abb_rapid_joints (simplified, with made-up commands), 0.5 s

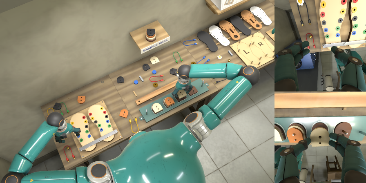R joints 63 104 -56 133 91 -72 137, 336 -358 74, -1 -1 -100, 4 -100 1, 47, tips 0 -33 145, 12 32 147, -12 31 146. L joints 95 97 -73 130 -80 82 -45, 374 303 143, 0 0 -100, -18 -98 0, 59, tips 0 39 146, 12 -37 147, -12 -38 147. Torso joints 436. Base. Camera -220 137 1475, 44 -17 -88, -47 -88 -6
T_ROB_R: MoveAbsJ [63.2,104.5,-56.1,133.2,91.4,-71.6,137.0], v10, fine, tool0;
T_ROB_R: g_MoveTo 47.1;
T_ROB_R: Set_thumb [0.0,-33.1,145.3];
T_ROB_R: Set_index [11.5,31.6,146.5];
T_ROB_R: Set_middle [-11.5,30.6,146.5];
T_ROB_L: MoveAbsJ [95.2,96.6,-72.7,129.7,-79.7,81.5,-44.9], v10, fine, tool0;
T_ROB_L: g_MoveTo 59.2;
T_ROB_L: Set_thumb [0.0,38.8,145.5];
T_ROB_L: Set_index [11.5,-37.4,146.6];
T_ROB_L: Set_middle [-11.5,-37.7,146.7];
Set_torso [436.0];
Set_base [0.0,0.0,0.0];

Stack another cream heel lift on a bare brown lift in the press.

T_ROB_R: MoveAbsJ [62.0,104.7,-56.7,134.0,89.1,-69.3,137.9], v20, fine, tool0;
T_ROB_R: g_MoveTo 32.3;
T_ROB_R: Set_thumb [0.0,-22.5,143.0];
T_ROB_R: Set_index [11.5,24.0,144.9];
T_ROB_R: Set_middle [-11.5,23.1,145.1];
T_ROB_L: g_MoveTo 58.7;
T_ROB_L: Set_thumb [0.0,38.5,145.5];
T_ROB_L: Set_index [11.5,-37.2,146.7];
T_ROB_L: Set_middle [-11.5,-37.4,146.6];
Set_base [0.0,-0.1,0.0];
